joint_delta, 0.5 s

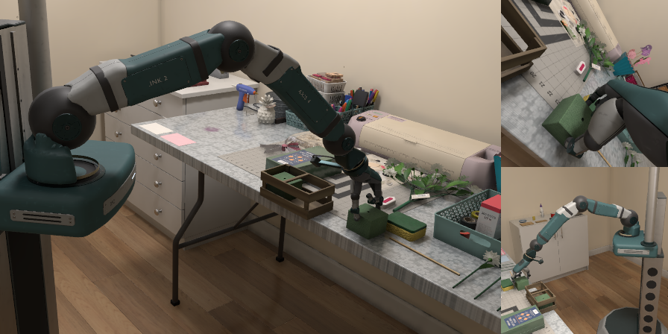R joints -30 63 70 8 -20, 683 359 54, 15 -15 -98, 70 72 0, 46, tips 15 5 122, 15 88 122, 6 44 75. Torso joints 623. Camera 459 -925 655, -6 93 -37, 100 8 5

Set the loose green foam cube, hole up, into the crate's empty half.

R500500500500500483t500507501i500493498m500500497
